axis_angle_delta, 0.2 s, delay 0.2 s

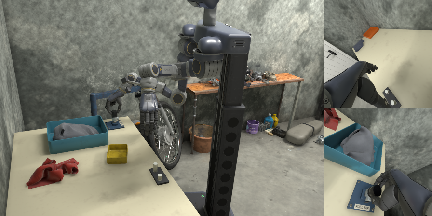R 514 -259 877, -1 -1 -100, 100 5 -1, 28, tips 15 26 124, 24 69 126, 6 68 126, -10 43 56, -22 42 51. L 356 282 1050, 5 -2 -100, -1 -100 2, 96, tips 15 12 123, 21 -106 124, 4 -106 125, -13 -107 122, -28 -104 102. Base. Camera 401 1377 1602, -10 -91 -39, -99 10 3

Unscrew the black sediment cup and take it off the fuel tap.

right position: 0.0 0.1 0.3; rotation: 0.02 -0.01 1.00 45.7; gripper: 1.3; thumb: 0.1 2.1 -0.7; index: -0.2 -1.4 -0.4; middle: 0.0 -1.3 -0.5; ring: 0.0 0.0 0.0; little: 0.0 0.0 0.0
left position: -0.1 0.1 0.0; rotation: -0.44 -0.89 0.09 0.1
base: 0.0 0.0 0.0
